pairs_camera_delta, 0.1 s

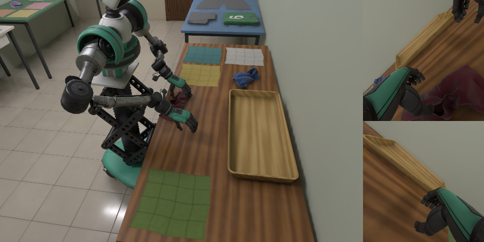R 28 34 1190, 24 75 62, 96 -8 -27, 49, tips 15 15 124, 21 79 126, 4 79 126, -13 80 122, -27 82 109. L -8 -138 1419, 12 76 63, -94 -12 33, 68, tips 15 -5 124, 21 -88 125, 4 -88 125, -13 -89 122, -27 -89 109. Base. Camera 1680, -3 -75 -66

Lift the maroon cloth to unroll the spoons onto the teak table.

R: position x=+0 y=+0 z=+0 grip=-1 thumb thumb_x=+0 thumb_y=+0 thumb_z=+0 index index_x=+0 index_y=+0 index_z=+0 middle middle_x=+0 middle_y=+0 middle_z=+0 ring ring_x=+0 ring_y=+0 ring_z=+0 little little_x=+0 little_y=+0 little_z=+0 | L: position x=-3 y=+4 z=-2 rotation rx=+0.5 ry=-0.6 rz=+0.7 grip=+1 thumb thumb_x=+0 thumb_y=+1 thumb_z=+0 index index_x=+0 index_y=+0 index_z=+0 middle middle_x=+0 middle_y=+0 middle_z=+0 ring ring_x=+0 ring_y=-1 ring_z=+0 little little_x=+0 little_y=-1 little_z=-1
